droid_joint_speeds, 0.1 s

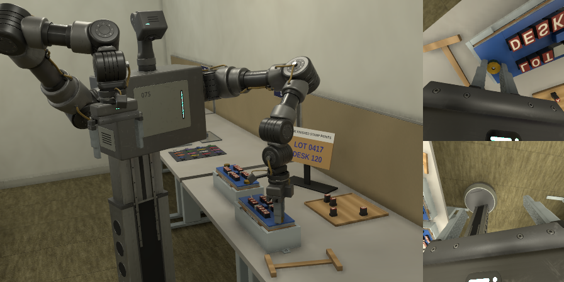R joints -29 140 48 121 -71 39 161, 421 -319 429, 0 0 -100, 0 -100 0, 110. L joints 100 17 -129 104 -53 2 -159, 495 172 102, 0 0 -100, -46 89 0, 24. Torso joints 836. Base. Camera 1523 -853 750, -77 58 -26, 61 79 -6

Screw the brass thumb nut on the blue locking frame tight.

[0.00, 0.00, 0.00, -0.01, 0.00, 0.00, 0.00, 0.00, 0.00, -0.01, 0.00, -0.02, 0.00, 0.01, -0.03, 0.64, 0.000, 0.000, 0.000, 0.00]
